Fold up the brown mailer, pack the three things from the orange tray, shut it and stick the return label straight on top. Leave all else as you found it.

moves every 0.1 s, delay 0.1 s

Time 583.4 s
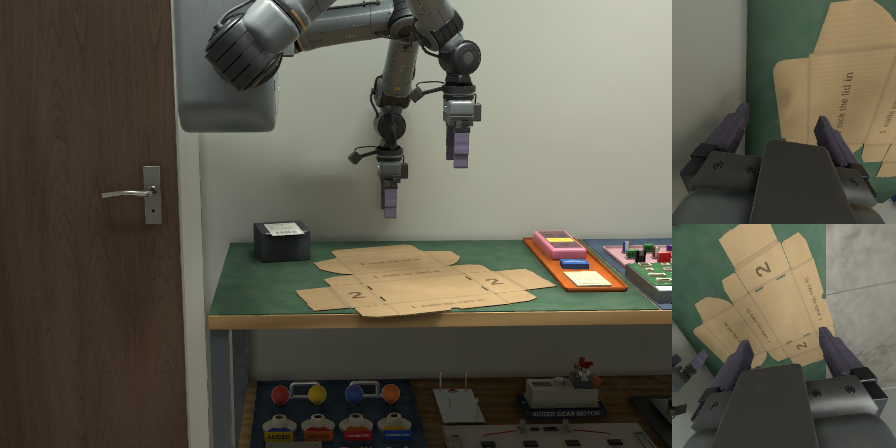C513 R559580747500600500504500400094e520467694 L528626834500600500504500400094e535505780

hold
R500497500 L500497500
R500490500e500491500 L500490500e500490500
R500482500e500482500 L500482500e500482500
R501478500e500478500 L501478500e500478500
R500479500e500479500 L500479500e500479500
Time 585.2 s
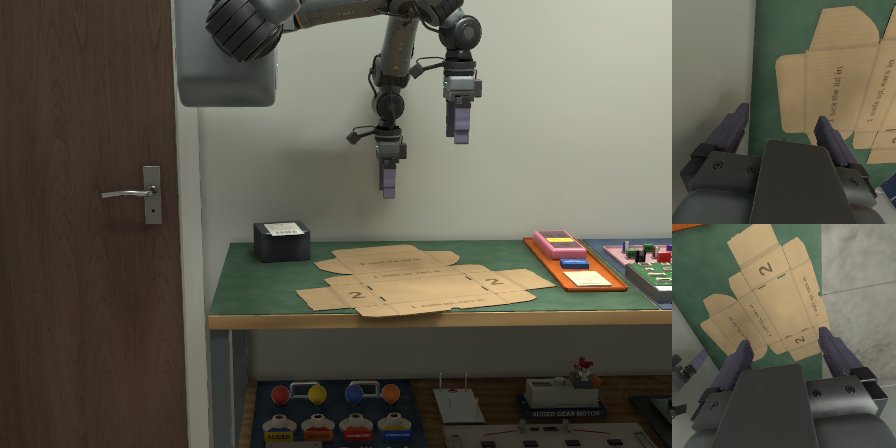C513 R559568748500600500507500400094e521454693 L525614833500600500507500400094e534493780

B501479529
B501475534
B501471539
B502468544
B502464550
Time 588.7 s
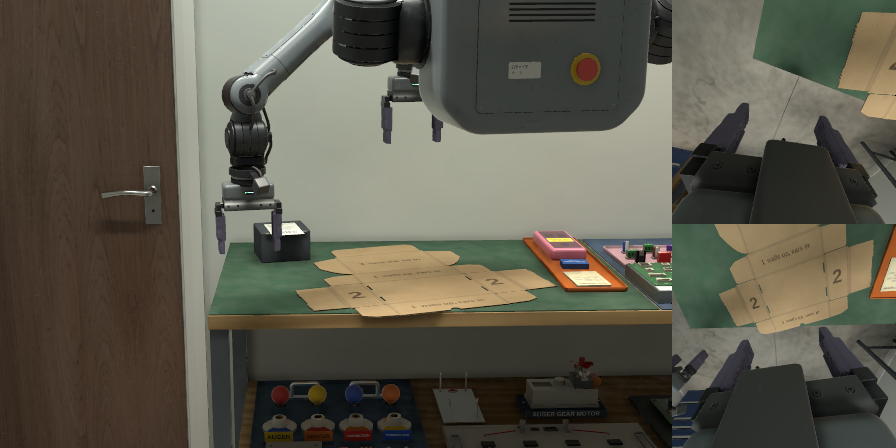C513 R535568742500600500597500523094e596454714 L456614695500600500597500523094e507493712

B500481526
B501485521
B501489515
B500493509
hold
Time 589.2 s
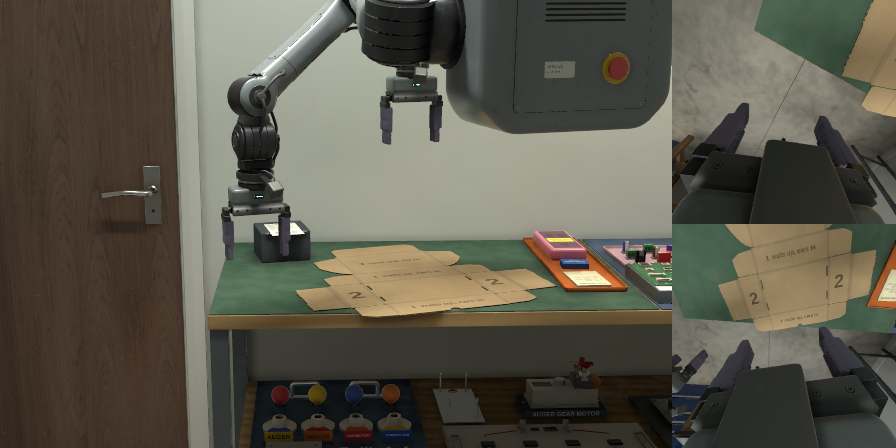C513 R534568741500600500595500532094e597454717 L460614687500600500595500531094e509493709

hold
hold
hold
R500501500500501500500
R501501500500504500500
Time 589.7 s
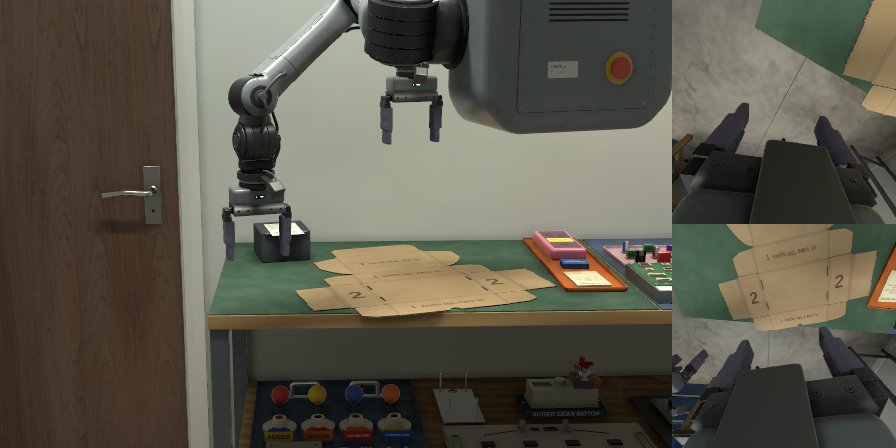C513 R535568740500600500595500531094e597455717 L460614686500600500595500532094e509493709

R502502500500507501500
R502503501499509501500
R503504501499511501500
R503504501499514501500
R504505501499516501500
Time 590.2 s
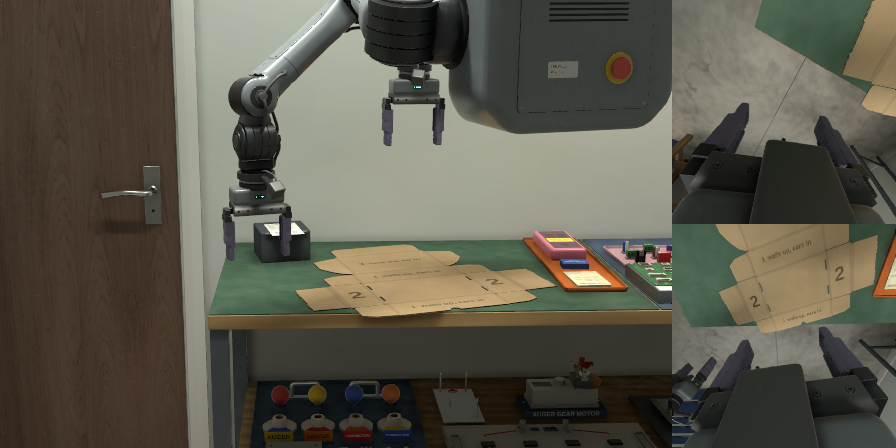C513 R536569741499600499599502515094e600456721 L460614686500600500595500532094e509493709

R505507501499519501500
R507508501498521501500e508505509
R508508501498524501500e510505510
R508508502498526501500e512507512
R508510502497528501500e513509514
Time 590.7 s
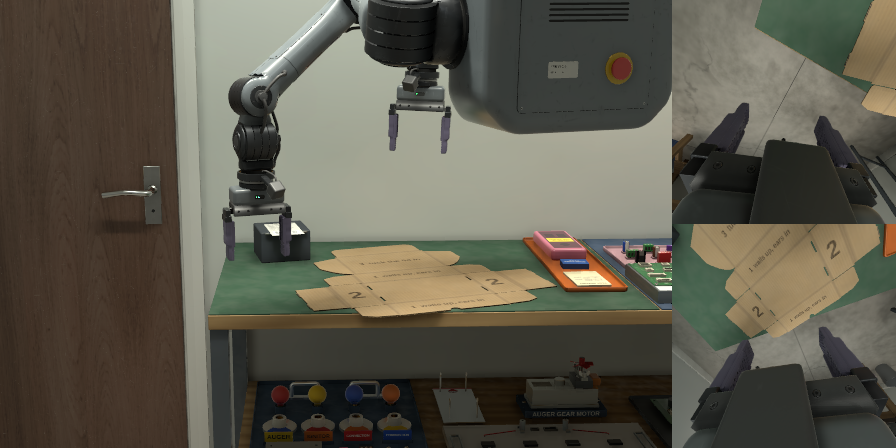C513 R539573741496600497596503474094e605460727 L460614686500600500595500532094e509493709

R510511501497529501500
R511511502497531501500
R512512502497533500500
R512512501497535500500
R514512501496536500500
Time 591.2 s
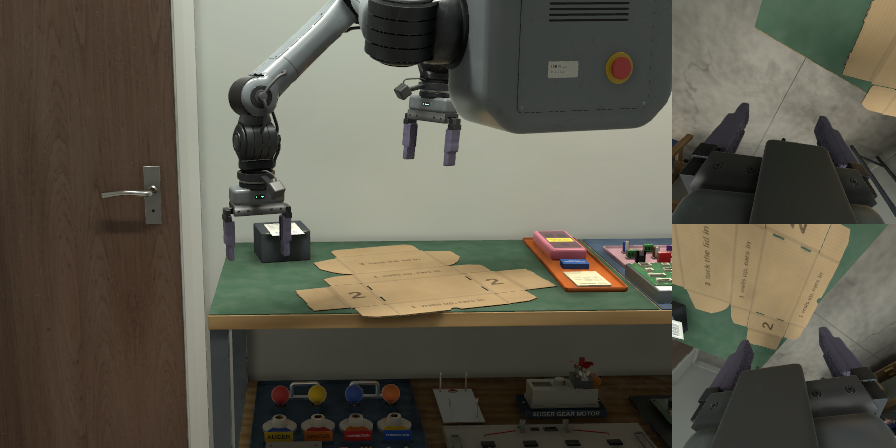C513 R545580742492600495565501424094e614467735 L460614686500600500595500532094e509493709

R515513502496537499500e517513512
R516514501496538499500
R517514501496539499500
R518514501496539499500
R518515501496539498500
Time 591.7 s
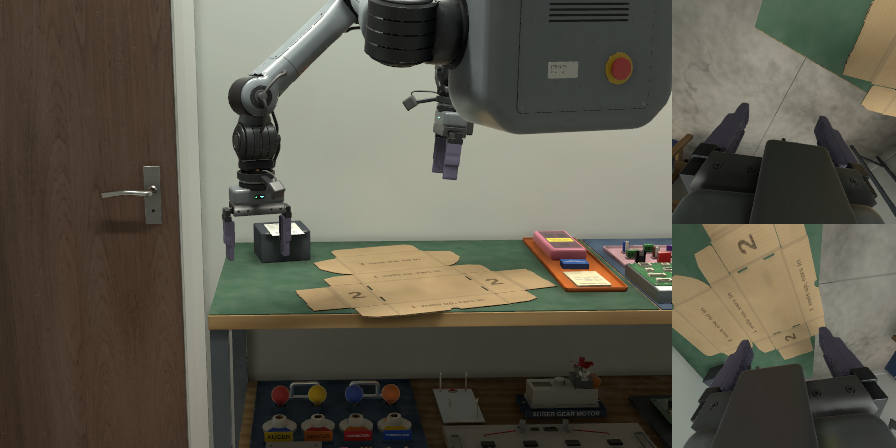C513 R554587743489599494496494400094e625476743 L460614686500600500595500532094e509493709

R520515500495540498500
R520514500496541498500
R521515500496540497500
R521515499496540497500
R522514499496540497500
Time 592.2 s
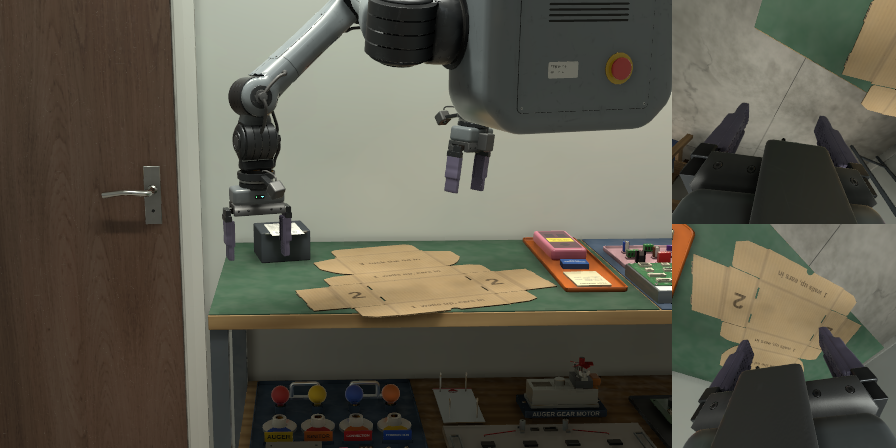C513 R565596743489599494427488432094e636486747 L460614686500600500595500532094e509493709

R523514499497539497500
R523513498497538497500
R523512497497537497500
R522512498498536497500e522519501
R522512498498534497500
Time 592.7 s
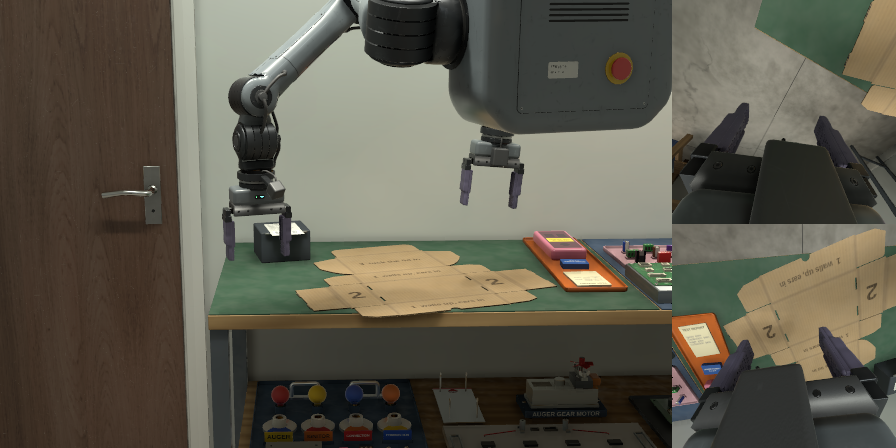C513 R578603742491600496400491500094e649496749 L460614686500600500595500532094e509493709

R522512497498533497500
R522510497499531497500
R521509497499530497500
R520509497499528498500e519513497
R519508497500526498500e517515497
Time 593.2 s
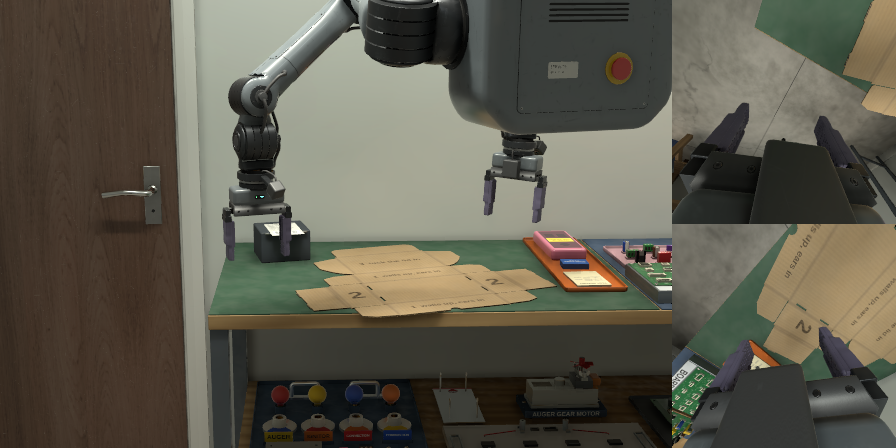C513 R590609741495600498418497557094e659504747 L460614686500600500595500532094e509492709

R517508498500524497500e513512497
R516507497500522497500
R514504498500520498500
R513505498500517499500
R512505498500515499500
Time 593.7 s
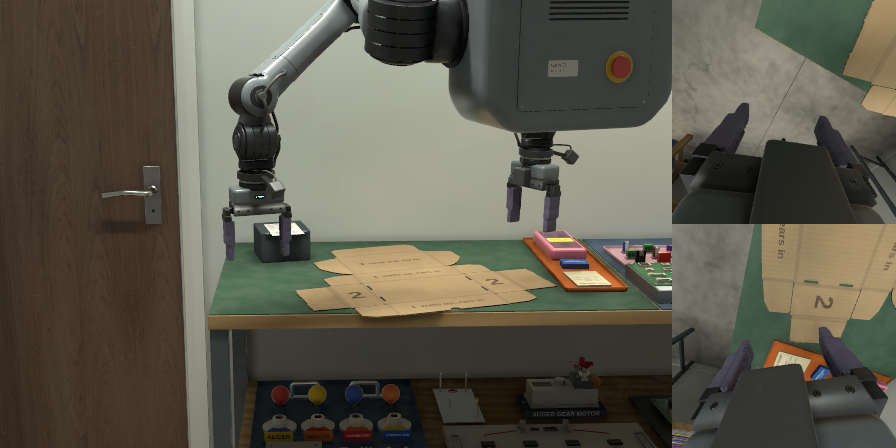C513 R599612740498600499450500587094e666508745 L460614686500600500595500532094e509493709

R510503498500512499500
R508502498500510499500
R506502498500507499500e505505498
R504502499500505499500e503504499
Re501504499
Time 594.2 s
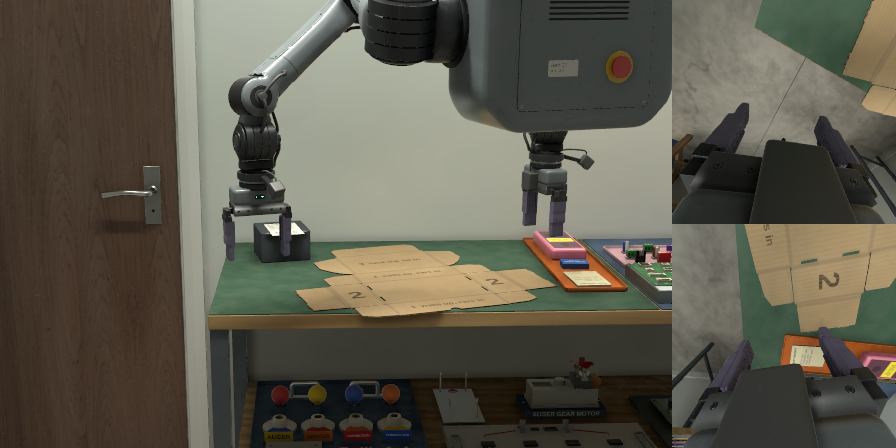C513 R604614738500600500468500595094e669511744 L460614686500600500595500532094e509493709

hold
hold
hold
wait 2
L499500499
L496501497500500501500e500504500
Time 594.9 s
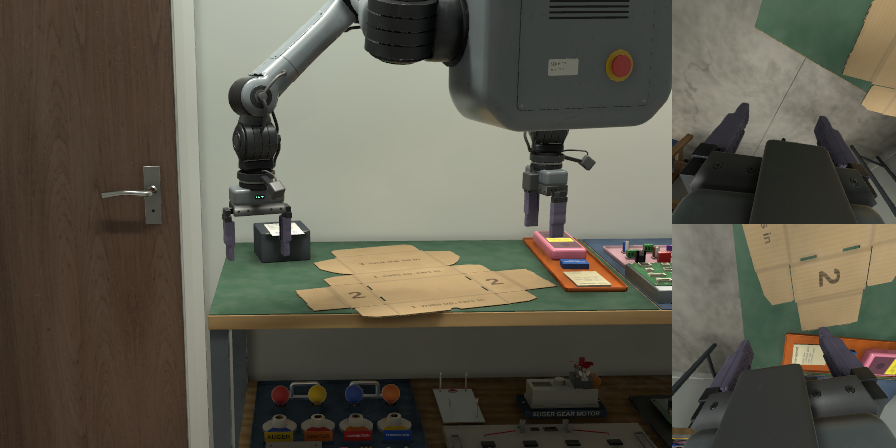C513 R604614739500600500469500595094e669511744 L460614686500600500595500532094e509493709

L492503493499500502500e501510501
L489504490499501503500e502514502
L485504488499501504500e500517502
L483505485499501505500e500519502
L479505482499502506500e499523501
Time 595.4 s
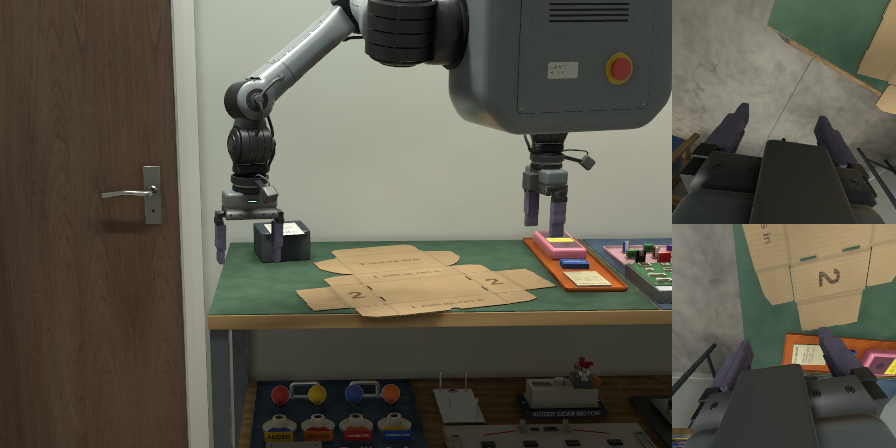C513 R604614739500600500469500595094e669511744 L454615681495600498595505531094e509501709

Re498498501 L477505480498503506500e501528501
L475503478498503507500e503532501
L473502479498504508500e502535498
L472502478497505508500e503537497
L472500479497507509500e505538495
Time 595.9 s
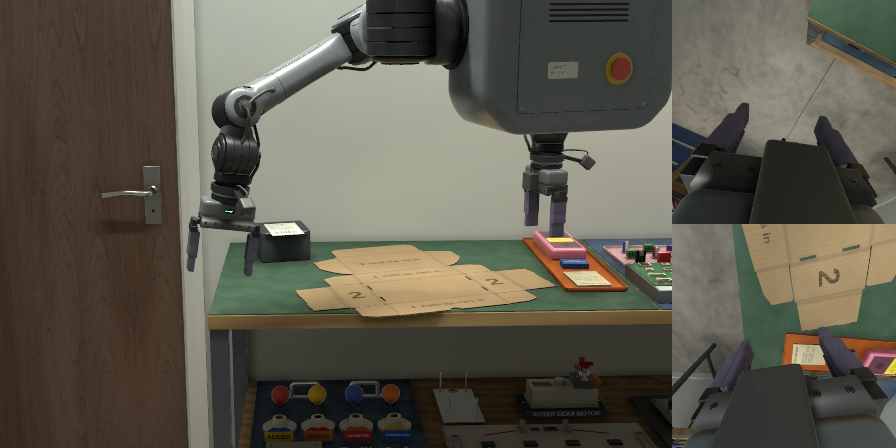C513 R604614739500600500469500595094e669511744 L441617670481598495595519524094e509519709

L473498482497508509500e505541491
L473497484497510508500e506542490
L475497486497511508500e506544486
L478497489496512508500e509544483
L482497494496514507500e510543480
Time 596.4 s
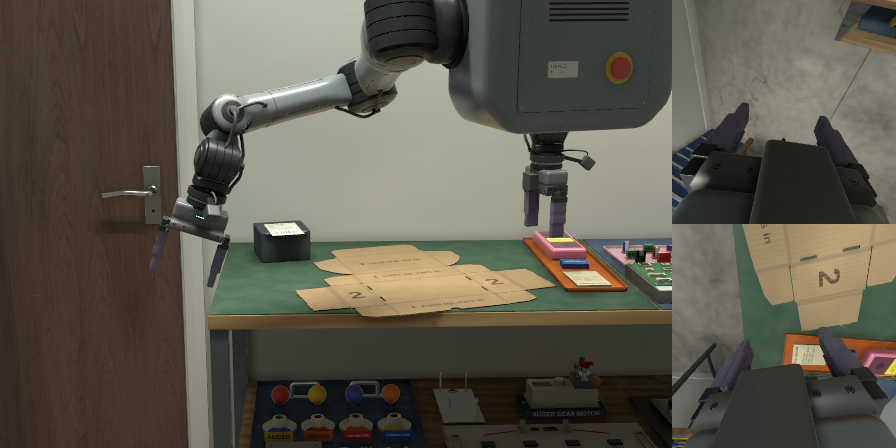C513 R604614739500600500469500595094e669511744 L426616660465594494594535505094e513542702

L485498499497516506500e511542478
L490501503497516504500e512541475
L496504507497517503500e513540472
L500507512497519502500e514537470
L504511524499522500500e512534468
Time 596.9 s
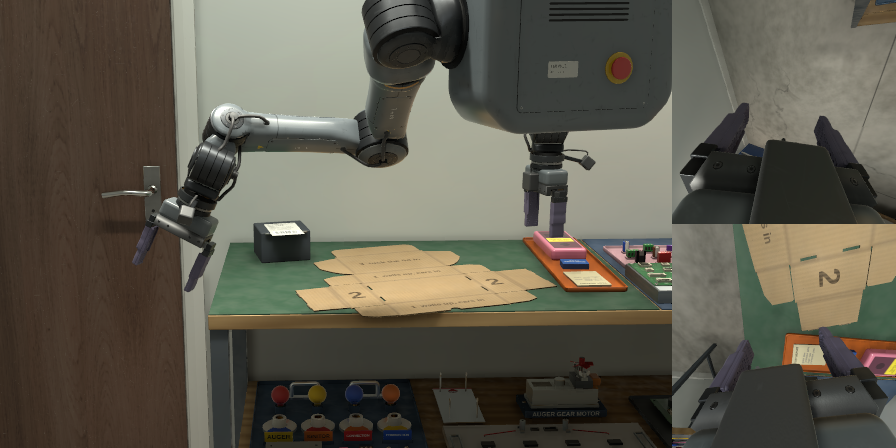C513 R604614739500600500469500595094e669511744 L420617662457590501587542473094e520564688

L508514541501526497500e508532466
R500500500 L516520550502529494500e504529465
L527525548502530492500e503525465
L536528541503528490500e503523465
L533521530508519490500e501518469
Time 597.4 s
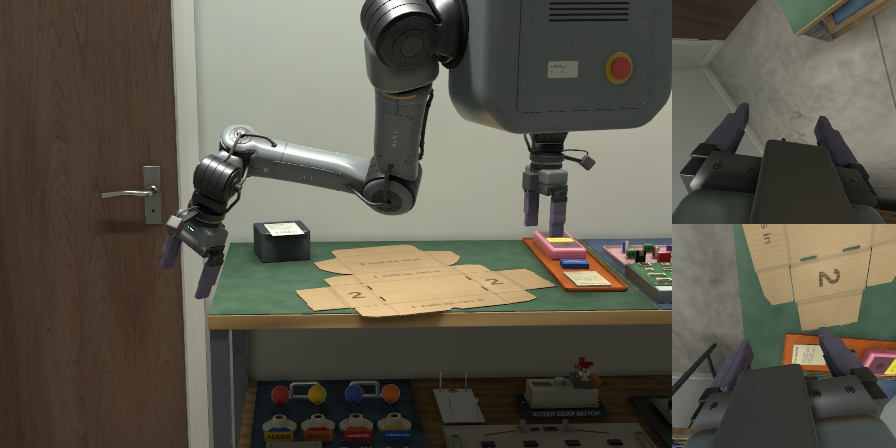C513 R604614739500600500469500595094e669511744 L430627685472593521566535433094e523580669

L522506518513509490500e498513477
L511494510516502491500e495508483
L506488507516499492500e495507487
L506487505514499492500e495506488
L506487504512500493500
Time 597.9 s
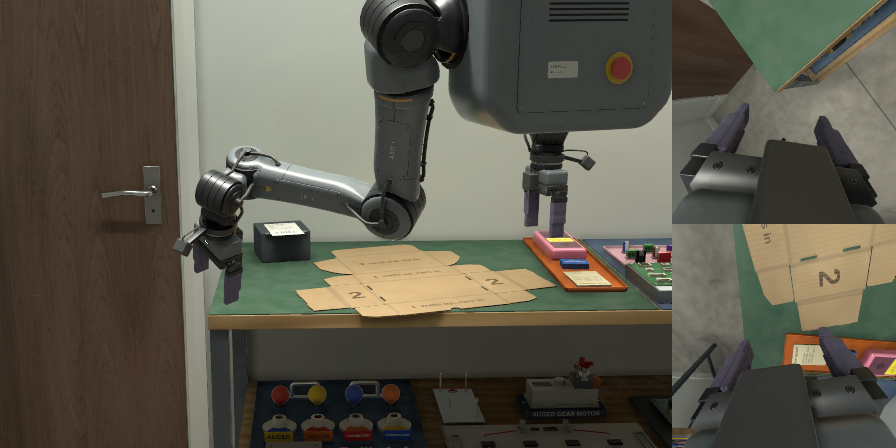C513 R604614739500600500469500595094e669511744 L440628693491588546564541435094e521585659

L506489503510500493500
L506490502508500494500
L505490501507501495500
L504493501505501496500
L503495500503500497500
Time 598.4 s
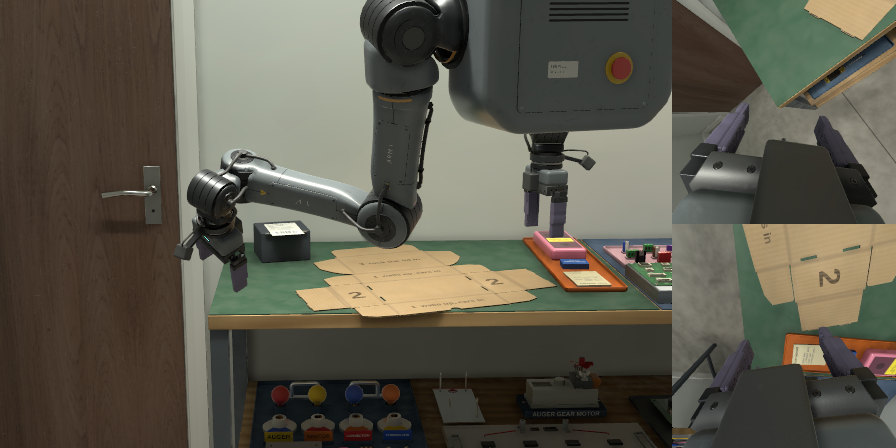C513 R604614739500600500469500595094e669511744 L443622694501580560568544441094e520586654

L502497500502500498500
hold
hold
hold
L499498501500502501500
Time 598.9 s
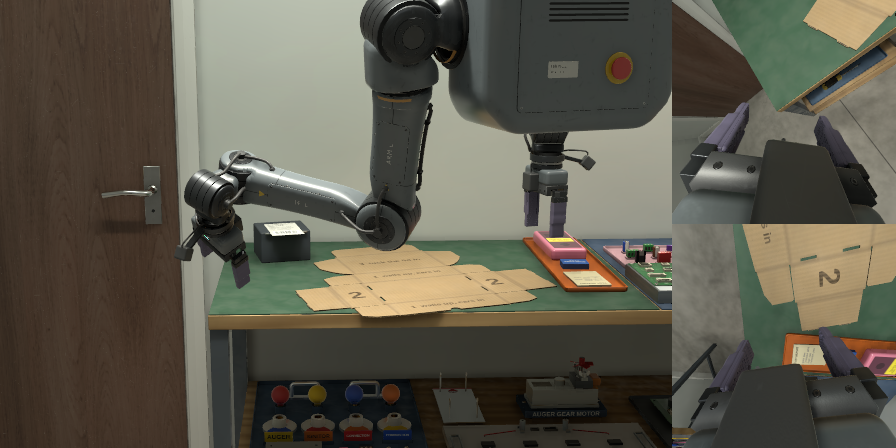C513 R604614739500600500469500595094e669511744 L444621694503578562569543442094e520587653

L496494502500506505500
L492488504499512511500
L489481506498519517500
L487475509497527523500
L487470512495534528500
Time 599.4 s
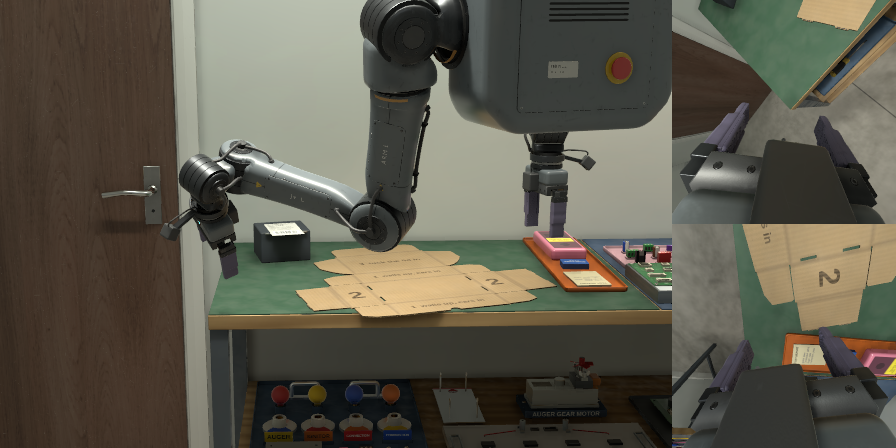C513 R604614739500600500469500595094e669511744 L439613697501581559536555424094e516587652

L488466514493538530500
L491466516490540531500
L495469519488540530500
L500474520486538528500
L504479520483536526500
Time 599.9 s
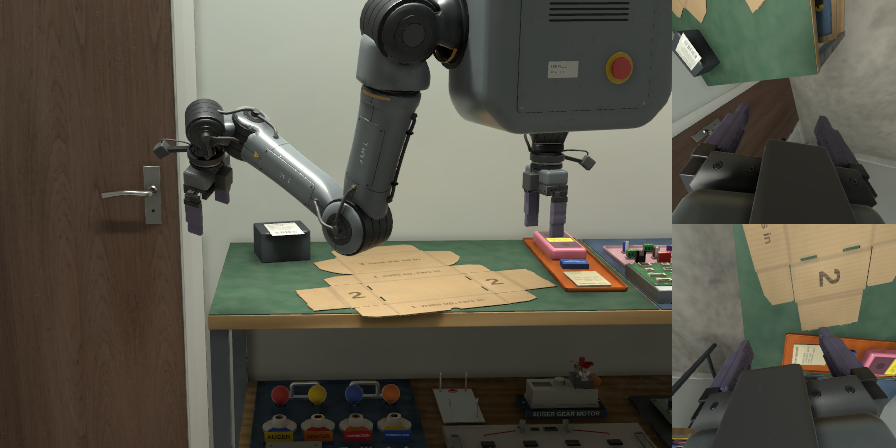C513 R604614739500600500469500595094e669511744 L435596707491590543445531422094e503587643

L510487518481535524500
L515495516479534523500
L519503512478533522500e471492477
L522511507477532521500e475491478
L525518502477532520500e475489478
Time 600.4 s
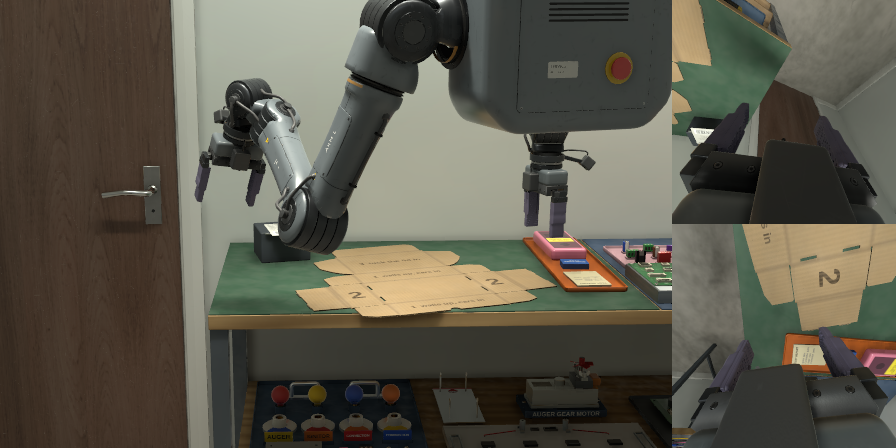C513 R604614739500600500469500595094e669511744 L444594714468593515407472474094e485583630

L526523496477532518500e475487478
L525527489477530515500e477486479
L523530483477528513500e480486480
L520531478479525512500e482486482
L518529475481523510500
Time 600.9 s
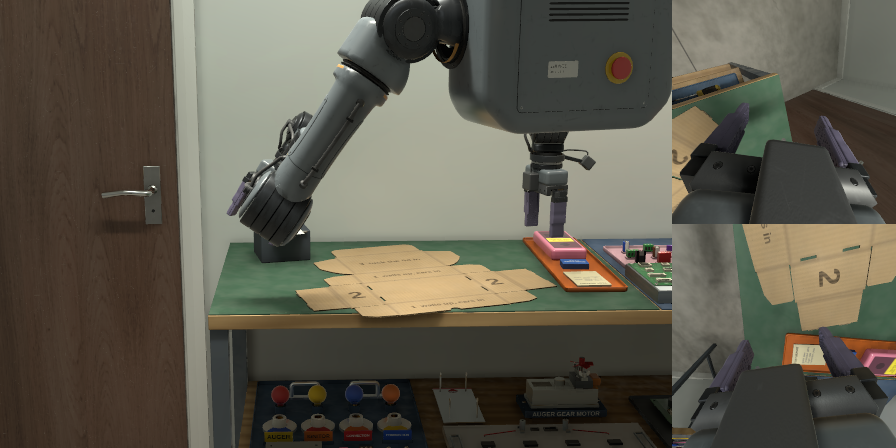C513 R604614739500600500469500595094e669511744 L457610707444583500425450543094e472574619

L515526474482520507500
L511522475485517505500
L508518478488513504500
L506513482491509503500
L504508490494506501500
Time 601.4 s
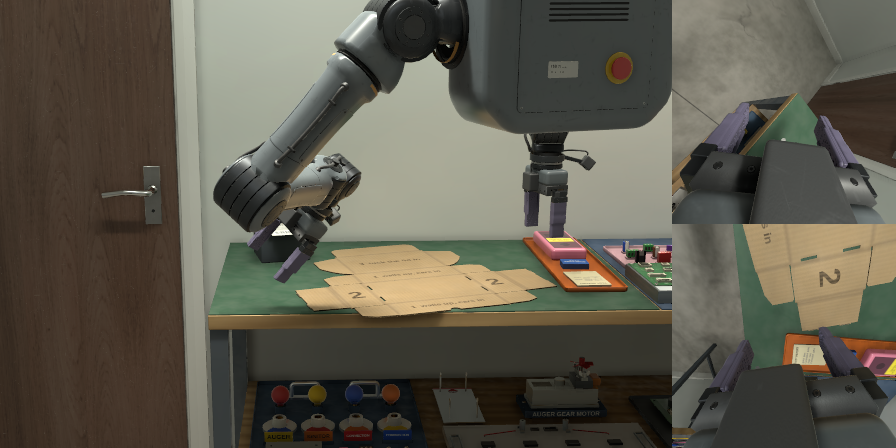C513 R604614739500600500469500595094e669511744 L463621694435576497448459575094e465568613

L501504495
L500501499499500500500
hold
hold
hold
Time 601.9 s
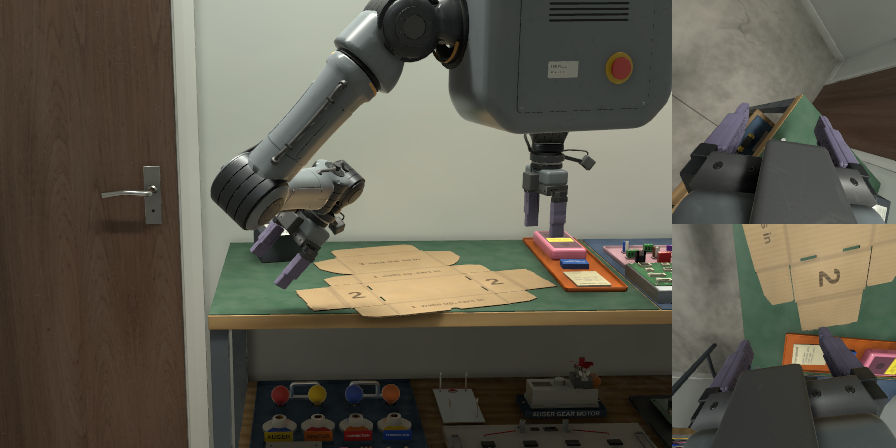C513 R604614739500600500469500595094e669511744 L464622693435576496450461577094e465568612

L500500501
L502500504500503500500
L505499510500507500500
L508498518500511499500
L512498525500515499500
L516498530500519499500
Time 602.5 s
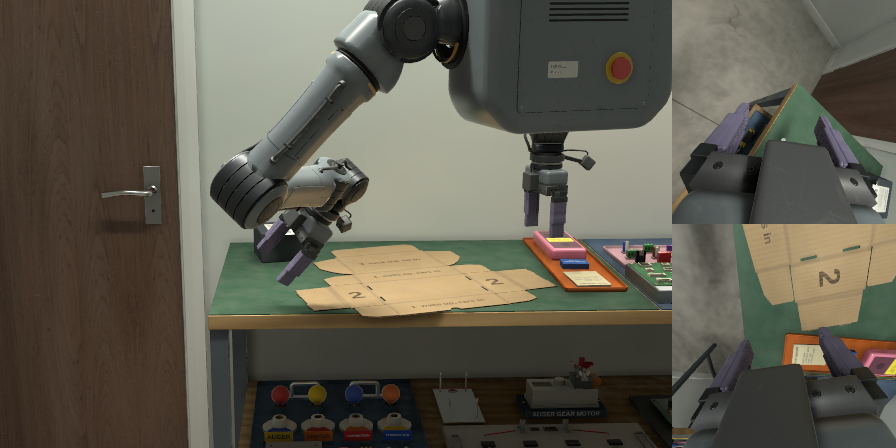C513 R604614739500600500469500595094e669511744 L467621701436576507463461585094e464568616

L520497534499523499500
L525495538499527500500
L530494541498530501500
L534493541498534502500
L539493540497537503500
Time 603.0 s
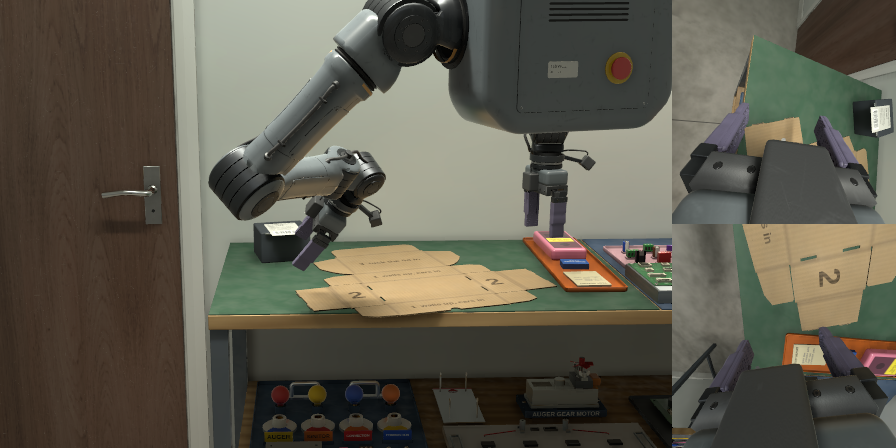C513 R604614739500600500469500595094e669511744 L482618722447576537513464592094e461566628

L541492537496539504500
L545493532496541506500e493487525
L547495526495543508500e490484526
L545496519495543509500e491482527
L543498512494544510500e491479527
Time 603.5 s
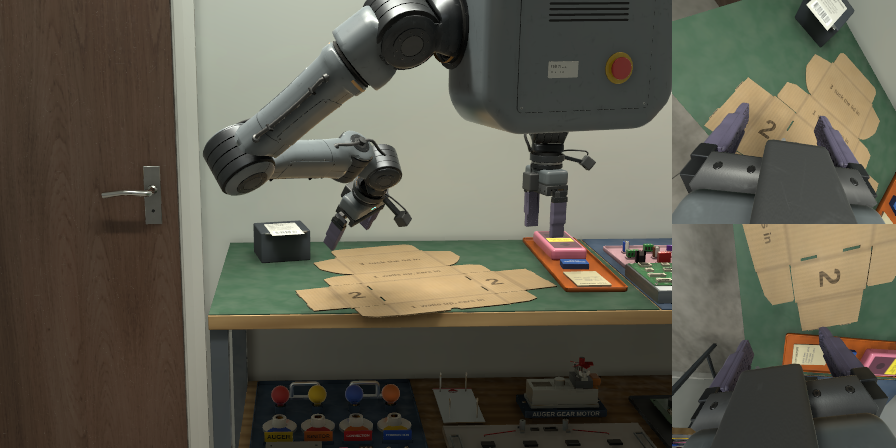C513 R604614739500600500469500595094e669511744 L507615739477575561580479556094e457558643

L538502503493544512500e492477526
L532504495492543513500e492475524
L524507489491542514500e493473523
L515509484490540514500e493472522
L507509479489538513500e495472520
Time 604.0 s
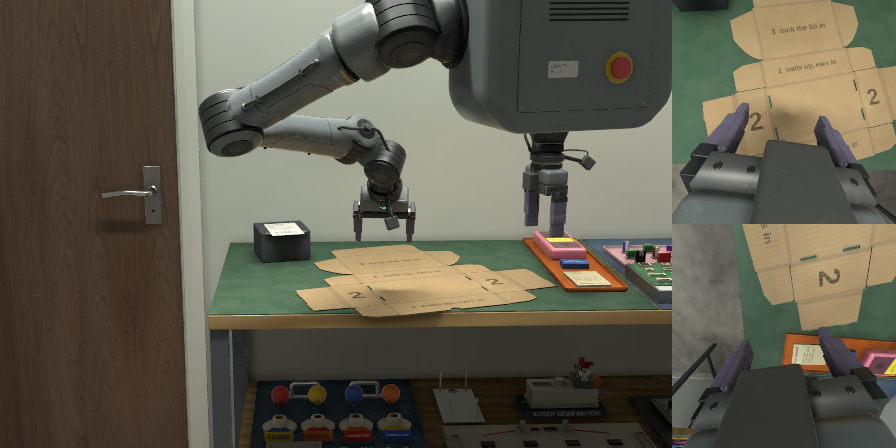C513 R604614739500600500469500595094e669511744 L522618735506583555598507480094e453544657

L499509475488535513500e494471517
L490508473488532513500e495470515
L484507473488529512500e495471513
L479505472487527511500e496474510
L477503473487523510500e497475509
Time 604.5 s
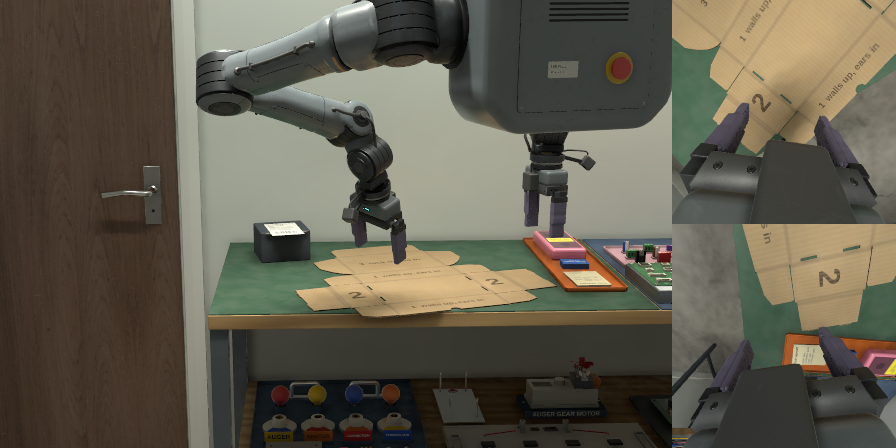C513 R604614738500600500469500595094e669511744 L517622720511595528565515425094e450528664

L476500475488520509500e497474508
L476498478489517507500e499478506
L477497480490514506500e499481504
L479497483491511505500e500484504
L483497486492508504500e500489503
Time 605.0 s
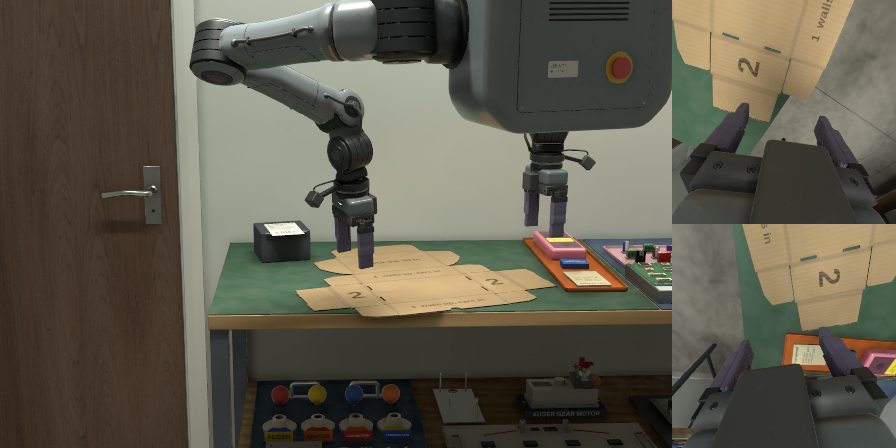C513 R604614739500600500469500595094e669511744 L504621708503600506537505407094e448516666

L487497490494506503500e500492502
L491498493497504502500e500493501
L496499497498502501500
hold
L500500500
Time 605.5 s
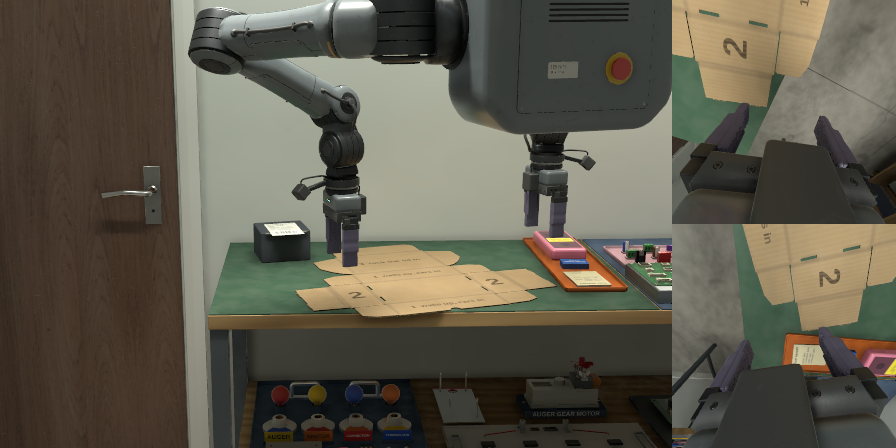C513 R604614739500600500469500595094e669511744 L500620705500600500530500405094e448514667

hold
hold
R500510501500496500470 L503504501501504500470
R500522501501492500500 L505510502501508500500
R500534500501491500500 L505520502500509500500
R500541501500492500500 L504529503500508501500
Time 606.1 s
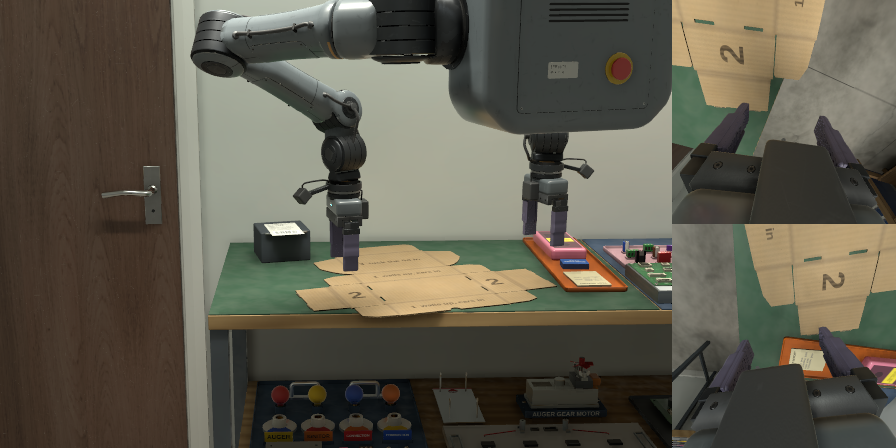C513 R604623739500600500460500592092e667516745 L501625706500600500521500402087e450516669

R500536500500495500500 L503530501
R500526500 L501524500
R500514500 L500513500
L500504501
hold
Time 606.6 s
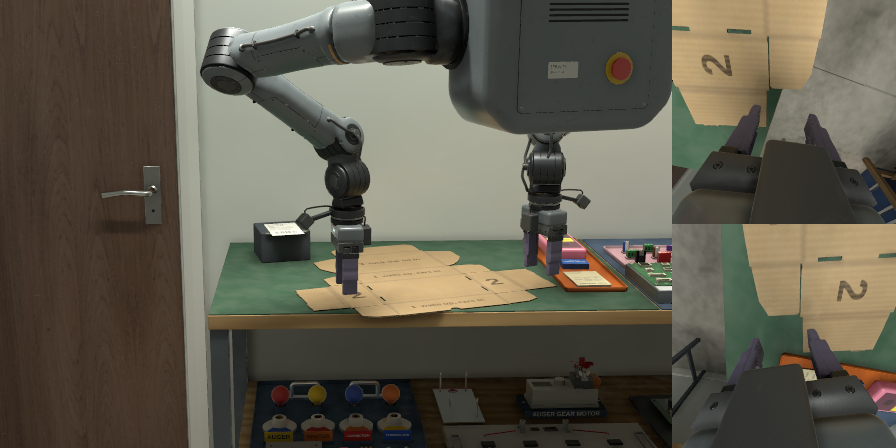C513 R604635739500600500456500590064e664523744 L502635706499600500518500402064e453522672

hold
R500506501500500500460 L500505501500501499460
R500512503500500500460e496505500 L500512502500501499460
R500518504500500501460e494507500 L500518502500500500460
R499521505500500501460 L501521504
